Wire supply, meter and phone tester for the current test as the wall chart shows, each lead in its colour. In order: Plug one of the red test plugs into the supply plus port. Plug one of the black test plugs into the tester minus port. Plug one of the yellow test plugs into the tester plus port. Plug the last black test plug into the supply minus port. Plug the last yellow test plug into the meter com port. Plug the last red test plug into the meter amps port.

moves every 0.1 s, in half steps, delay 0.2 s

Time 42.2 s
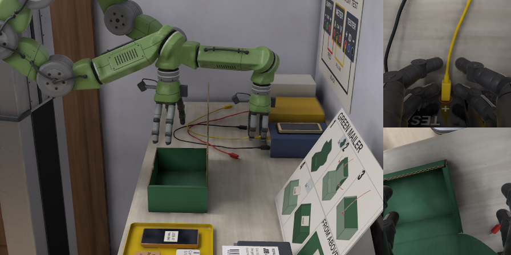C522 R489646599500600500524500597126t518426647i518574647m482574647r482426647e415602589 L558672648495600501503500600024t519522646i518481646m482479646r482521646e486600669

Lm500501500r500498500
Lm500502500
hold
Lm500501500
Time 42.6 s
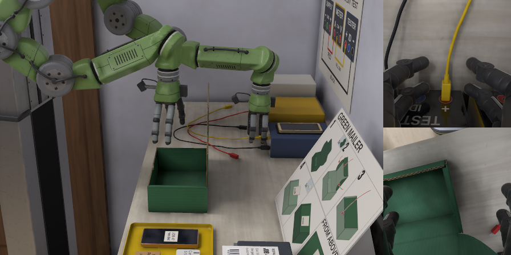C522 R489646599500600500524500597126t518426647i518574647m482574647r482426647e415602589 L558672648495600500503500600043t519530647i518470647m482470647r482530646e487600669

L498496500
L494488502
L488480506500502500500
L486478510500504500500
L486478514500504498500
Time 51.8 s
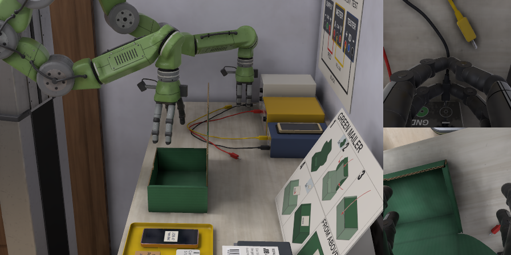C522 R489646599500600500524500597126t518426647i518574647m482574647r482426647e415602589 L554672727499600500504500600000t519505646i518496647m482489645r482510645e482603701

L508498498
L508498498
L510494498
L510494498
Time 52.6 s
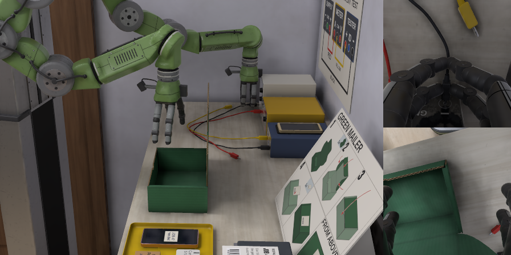C522 R489646599500600500524500597126t518426647i518574647m482574647r482426647e415602589 L558672727498600500502500600000t519505646i518496647m482489645r482510645e486600702

hold
hold
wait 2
L508494498
L512494498
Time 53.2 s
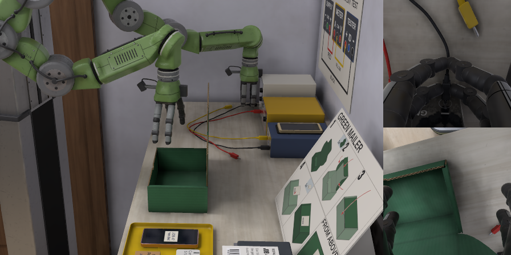C522 R489646599500600500524500597126t518426647i518574647m482574647r482426647e415602589 L558672727498600500502500600000t519505646i518496647m482489645r482510645e486600702

L516492498
L516492496
L520492496
L522492496
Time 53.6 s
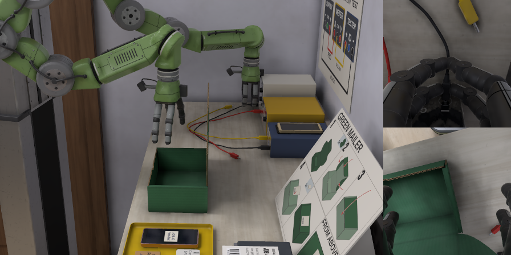C522 R489646599500600500524500597126t518426647i518574647m482574647r482426647e415602589 L559672727498600500502500600000t519505646i518496647m482489645r482510645e489598703

hold
hold
L514492498
hold
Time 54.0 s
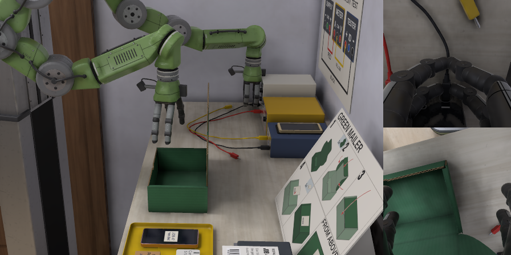C522 R489646599500600500524500597126t518426647i518574647m482574647r482426647e415602589 L561672727497600500502500600000t519505646i518496647m482489645r482510645e490597703

hold
L508492498
L500492498
L496494498
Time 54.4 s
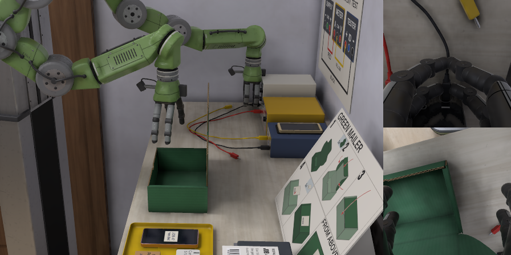C522 R489646599500600500524500597126t518426647i518574647m482574647r482426647e415602589 L561672727498600500502500600000t519505646i518496647m482489645r482510645e490597703

L494496500
hold
hold
hold
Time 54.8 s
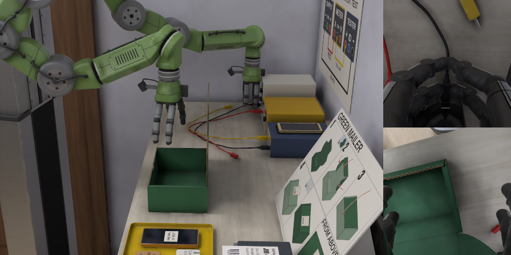C522 R489646599500600500525500597126t518426647i518574647m482574647r482426647e415602589 L560672727499600500502500600000t519505646i518496647m482489645r482510645e488599703

hold
Lt499469478i500544464r500460471
Lt499480486i500531477m500529482r500471482
Lt500504497i500501494m500504496r500497496
Lt500521500i500478499m500485501r500517501
Lt500525501i500473501m500481501r500520501
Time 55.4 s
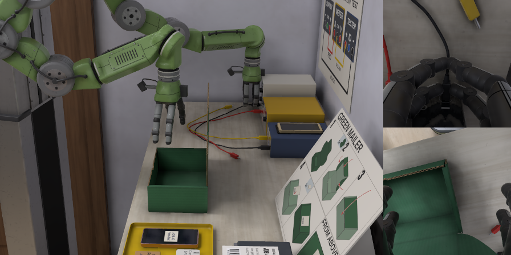C522 R489646599500600500524500597126t518426647i518574647m482574647r482426647e415602589 L560672727499600500502500600000t519506646i518496646m482489645r482510645e488599703

Lt500519502i500474502m500480502r500520502
Lt500507501i500489501m500491501r500509501
Lm500498500r500502500
Li500501500m500502500r500499500
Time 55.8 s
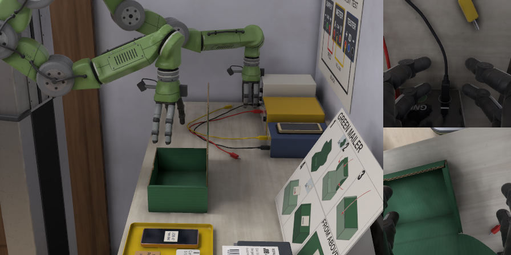C522 R489646599500600500524500597126t518426647i518574647m482574647r482426647e415602589 L560671727499600500502500600042t519529646i518471646m482470646r482529646e488599703

Li500501500
L498498498
hold
L496494498
L484476498500492500500
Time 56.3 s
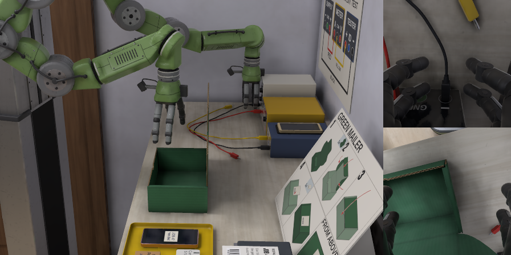C522 R489646599500600500524500597126t518426647i518574647m482574647r482426647e415602589 L560672727499600500502500600043t519529647i518470646m482471646r482530646e488599703

L466460500500480500500
L440458500500462498500
L416466502500450498500
L408484501500446500500e422534484
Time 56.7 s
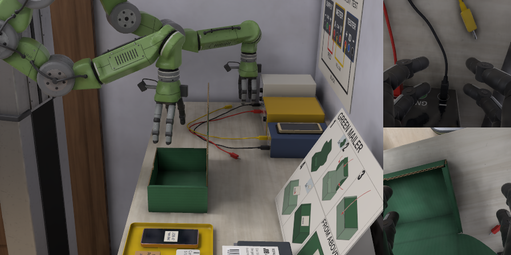C522 R489646599500600500524500597126t518426647i518574647m482574647r482426647e415602589 L556666727500600500492500600043t519529647i518470646m482471646r482529646e484600702

L414500502500450500500
L430508502500460500500
L450510500498470502500
L474506500498484502500
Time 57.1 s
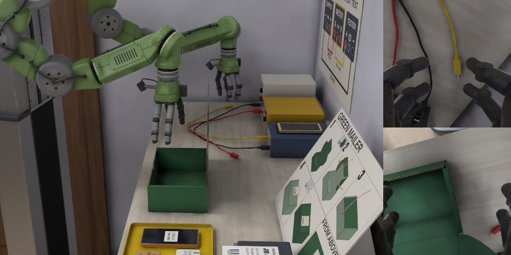C522 R489646599500600500524500597126t518426647i518574647m482574647r482426647e415602589 L537664728501600501456500590043t519529647i518470646m482471646r482529646e467607698

L490502500
hold
hold
hold
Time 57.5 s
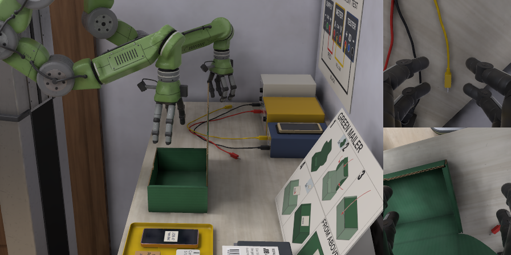C522 R489646599500600500524500597126t518426647i518574647m482574647r482426647e415602589 L533665728501600500447500585043t519529647i518470646m482471646r482529646e462609697

hold
L502508502500500502500t500494499i500504500m500505500r500496500
L506520506
L510530508498500504500t500495500i500504500r500496500
L510532508496500504500t500496500i500504500m500504500r500496500
L506532506498500502500t500496500i500504500m500504500r500496500
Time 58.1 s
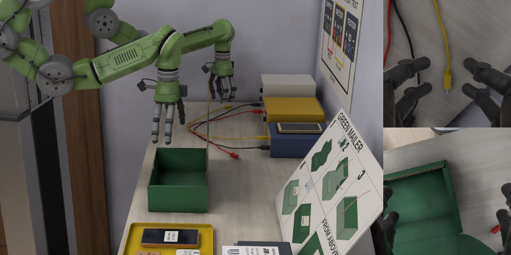C522 R489646599500600500524500597126t518426647i518574647m482574647r482426647e415602589 L533667729500600500447500585036t519525646i518473646m482474646r482527646e463609697

L502528504t500495500i500504500m500504500r500496500
L500520502t500496500i500504500m500504500r500496500
L498514500t500496500i500504500m500504500r500496500
Lt500496500i500504500m500504500r500496500
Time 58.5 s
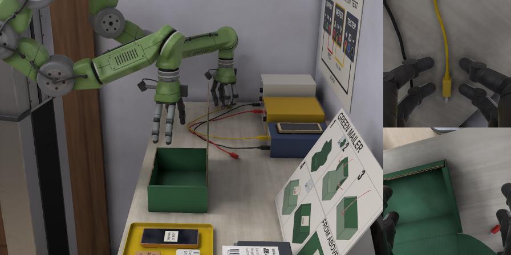C522 R489646599500600500524500597126t518426647i518574647m482574647r482426647e415602589 L536674730497600498447500585026t519520646i518477646m482479646r482522646e467609699

Lt500496500i500504500m500504500r500496500
Lt500496500i500504500m500504500r500496500
Lt500496500i500504500m500504500r500496500
Lt500496500i500504500m500504500r500496500
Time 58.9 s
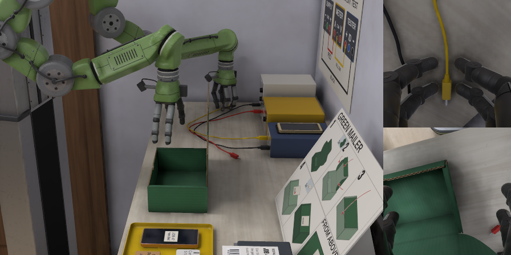C522 R489646599500600500524500597126t518426647i518574647m482574647r482426647e415602589 L536676731498600499447500585017t519515646i518482646m482483646r482518646e467610699

Lt500496500i500504500m500504500r500496500
Lt500496500i500504500m500504500r500496500
L496502498t500496500i500504500m500504500r500496500
Lt500496500i500504500m500499500r500501500
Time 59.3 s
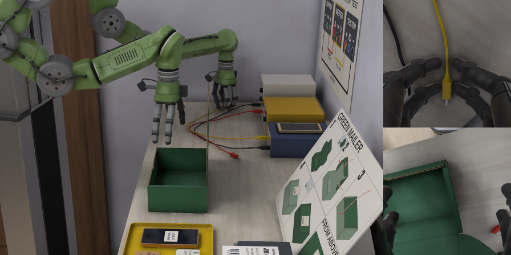C522 R489646599500600500524500597126t518426647i518574647m482574647r482426647e415602589 L536676731498600499447500585007t519510646i518487646m482487646r482514646e467610699

Lt500496500i500504500m500499500r500501500
Lt500496500i500504500
Lt500495500i500505500
Li500506500
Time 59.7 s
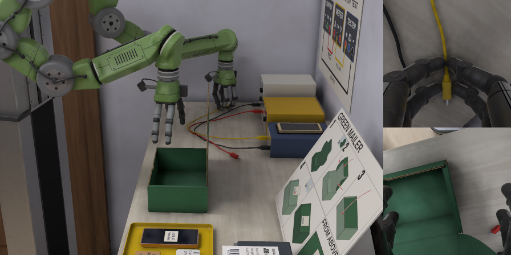C522 R489646599500600500524500597126t518426647i518574647m482574647r482426647e415602589 L536676731498600499447500585000t519505647i518491647m482487646r482513646e467610699

Li500507499
Li500508499
Lt500492496i500511495m500507497r500493497
Lt500479488i500528484m500525488r500475488
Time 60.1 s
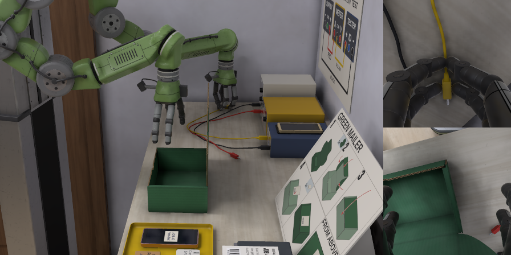C522 R489646599500600500524500597126t518426647i518574647m482574647r482426647e415602589 L536676731498600499447500585000t519504648i518492648m482486646r482514646e467610699

Lt500469478i500541468m500538475r500462475
Lt500467476i500545464m500541471r500459471
hold
hold
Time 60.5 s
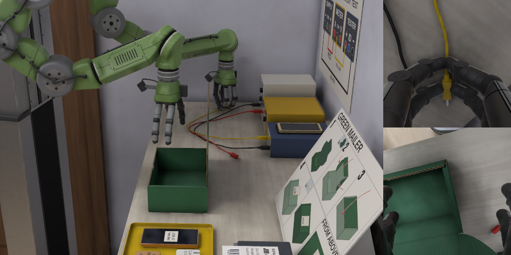C522 R489646599500600500524500597126t518426647i518574647m482574647r482426647e415602589 L536676730498600498447500585000t519502646i518493647m482489645r482511645e467610699

hold
Li500545464
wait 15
L500482488500504500500
L504460476500510500500
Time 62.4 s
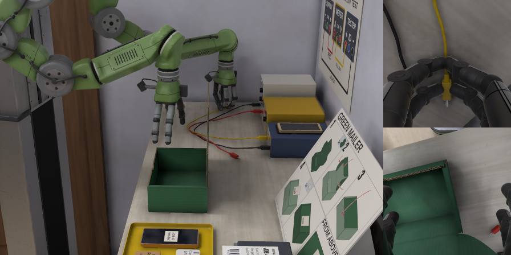C522 R489646599500600500524500597126t518426647i518574647m482574647r482426647e415602589 L536676730498600498447500585000t519501646i518493647m482489645r482511645e467610700

L510440458500516500500
L512434438500522502500
L518444420500528502500
L525462406498530502500
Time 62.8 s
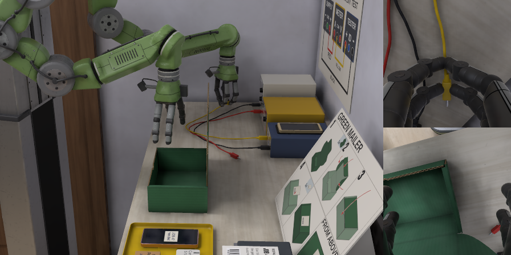C522 R489646599500600500524500597126t518426647i518574647m482574647r482426647e415602589 L537669726497600499453500588000t519501646i518493647m482489645r482511645e467608698

L527480402498530502500
L527494400500532502500
L527508402498532500500
L527520406498530500500
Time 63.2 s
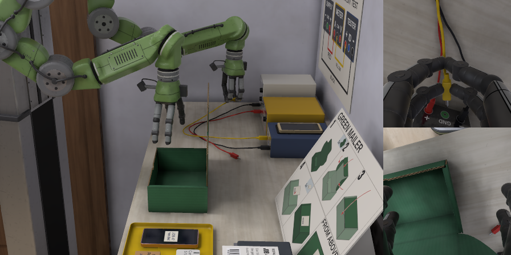C522 R489646599500600500524500597126t518426647i518574647m482574647r482426647e415602589 L542660707496600499473499596000t519501646i518493647m482489645r482511645e469605691

L522532418498526500500
L518538432498522500500
L514538452500518500500
L510532472500512500500
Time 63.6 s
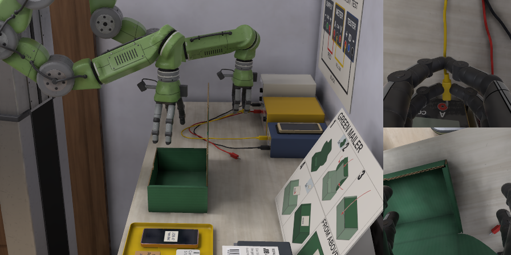C522 R489646599500600500524500597126t518426647i518574647m482574647r482426647e415602589 L548665687495600500495499600000t519501646i518493647m482489645r482511645e474605685

L504516488
hold
L496500500
L496500500500500498500
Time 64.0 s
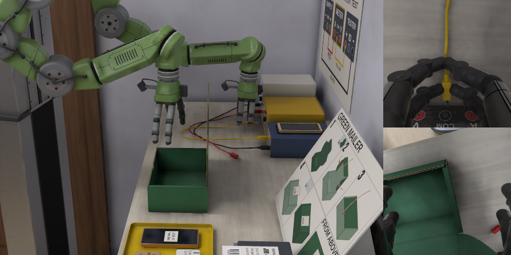C522 R489646599500600500524500597126t518426647i518574647m482574647r482426647e415602589 L551671680494600501505500600000t519501646i518493647m482489645r482511645e477605682

hold
hold
hold
hold
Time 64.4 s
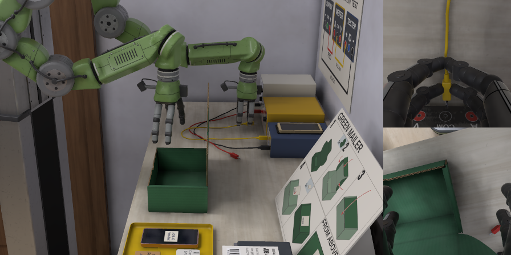C522 R489646599500600500524500597126t518426647i518574647m482574647r482426647e415602589 L550672679495600501505500600000t519501646i518493647m482489645r482511645e476606682

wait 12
L504498498500504502500
L510496498500506502500
L516496498
L518498498
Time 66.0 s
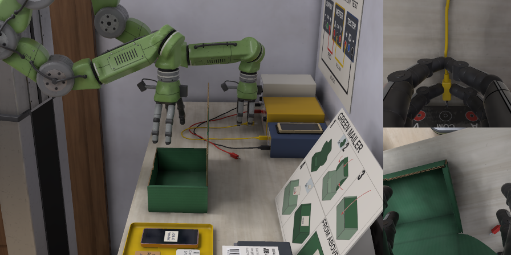C522 R489646599500600500524500597126t518426647i518574647m482574647r482426647e415602589 L551672679494600501506500600000t519501646i518493647m482489645r482511645e477606682

L514498498
L512496498
L510498500
L510496500
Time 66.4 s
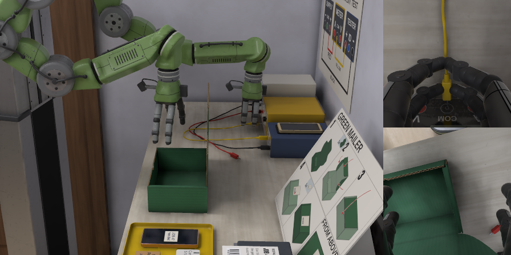C522 R489646599500600500524500597126t518426647i518574647m482574647r482426647e415602589 L555672679494600501507500600000t519501646i518493647m482489645r482511645e481603682

hold
L504496498
hold
hold
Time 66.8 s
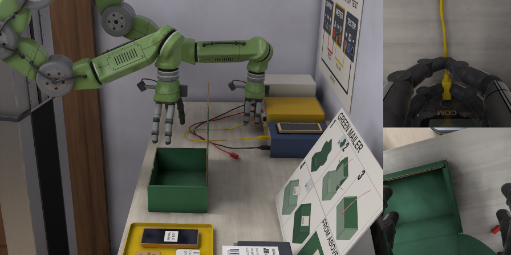C522 R489646599500600500524500597126t518426647i518574647m482574647r482426647e415602589 L556671679494600501507500600000t519501646i518493647m482489645r482511645e484602682

hold
hold
L508496498
L512494498
L514494498
